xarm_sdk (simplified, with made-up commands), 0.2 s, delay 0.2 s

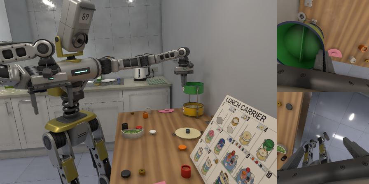R 310 -280 277, 0 0 -100, -29 -96 0, 110. L 447 526 208, 0 0 -100, -75 -66 0, 4. Base. Camera 976 -631 481, -60 77 -24, 80 60 -6
right.set_servo_cartesian([309.7, -279.8, 276.9, 179.9, 0.0, -17.1])
right.set_gripper_position(850)
left.set_servo_cartesian([447.0, 526.3, 207.7, 179.9, 0.0, -49.0])
left.set_gripper_position(28)
base.move(0.0, 0.0, 0.0)

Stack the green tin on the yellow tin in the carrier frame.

right.set_servo_cartesian([309.7, -280.0, 276.8, 179.9, 0.0, -17.1])
left.set_servo_cartesian([446.8, 526.2, 201.4, 180.1, 0.0, -49.0])
left.set_gripper_position(0)
